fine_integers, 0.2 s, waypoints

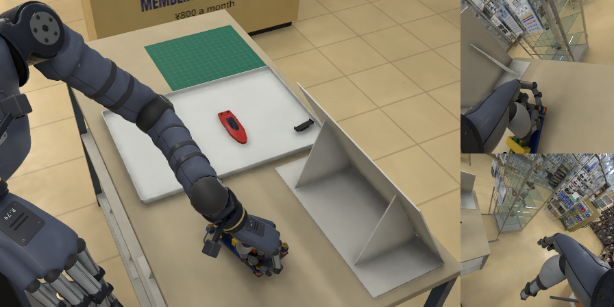R 472 -189 468, 0 0 -100, 100 0 0, 96, tips 15 -12 123, 21 106 124, 4 106 125, -13 107 122, -28 104 102. L 572 194 44, 0 0 -100, -95 -31 0, 0, tips 10 -36 106, 26 -54 108, 7 -45 70, -10 -42 63, -21 -40 56. Base. Camera 789 -417 1010, -30 65 -70, 91 42 0
47243,-18936,46773,-22224,-22195,12,9600,1494,-1206,12306,2111,10565,12424,395,10633,12532,-1255,10669,12163,-2810,10437,10222,57163,19368,4442,25419,-18435,-6,0,1037,-3643,10619,2613,-5440,10767,674,-4507,6958,-1000,-4210,6270,-2141,-4032,5641,0,0,0

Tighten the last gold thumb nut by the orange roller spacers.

47237,-18927,46783,-22222,-22198,20,9600,1492,-1200,12307,2112,10562,12425,393,10631,12533,-1256,10666,12164,-2811,10436,10223,57187,19412,4406,25418,-18433,-25,274,820,-3427,10614,2772,-5849,10761,670,-4514,6891,-1005,-4209,6240,-2174,-4038,5605,62,34,3
